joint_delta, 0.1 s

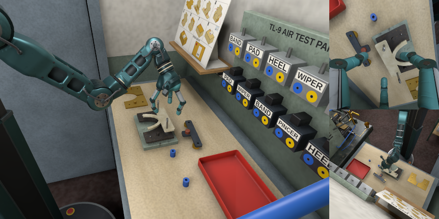R joints -39 34 91 -40 -107 -125, 492 245 159, 0 -1 -100, -82 57 -1, 85, tips 0 -51 152, 44 25 152, -44 25 152. Torso joints 749. Base. Camera 519 -482 655, -5 82 -57, 100 7 1

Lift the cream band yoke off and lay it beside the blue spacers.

R468529442487483565501t500500500i500500500m500500500 B500500500
